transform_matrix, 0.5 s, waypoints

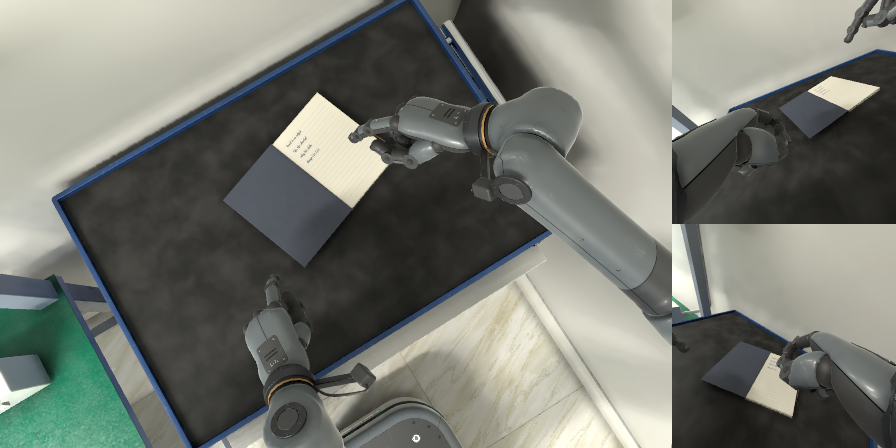R 655 -281 1098, -6 42 -91, 95 31 8, 0, tips 35 77 94, 29 110 121, 6 40 65, -13 38 60. L 544 -51 1031, 9 -26 -96, -99 -15 -6, 0, tips 35 -78 94, 30 -110 121, 6 -40 65, -13 -38 59. Camera 508 -100 1926, 14 -8 -99, -52 -85 0
right matrix: -0.317 0.947 -0.057 0.655 0.854 0.311 0.418 -0.281 0.413 0.084 -0.907 1.098; gripper: 0.000; thumb: 0.035 0.077 0.094; index: 0.029 0.110 0.121; middle: 0.006 0.040 0.065; ring: -0.013 0.038 0.060
left matrix: 0.127 -0.987 0.095 0.544 -0.953 -0.148 -0.263 -0.051 0.273 -0.057 -0.960 1.031; gripper: 0.000; thumb: 0.035 -0.078 0.094; index: 0.030 -0.110 0.121; middle: 0.006 -0.040 0.065; ring: -0.013 -0.038 0.059

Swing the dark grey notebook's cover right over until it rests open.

right matrix: -0.317 0.947 -0.056 0.655 0.854 0.310 0.418 -0.281 0.413 0.084 -0.907 1.098; thumb: 0.036 0.077 0.095; index: 0.030 0.110 0.121; ring: -0.013 0.037 0.060
left matrix: 0.129 -0.988 0.089 0.524 -0.960 -0.147 -0.239 -0.051 0.249 -0.055 -0.967 1.058
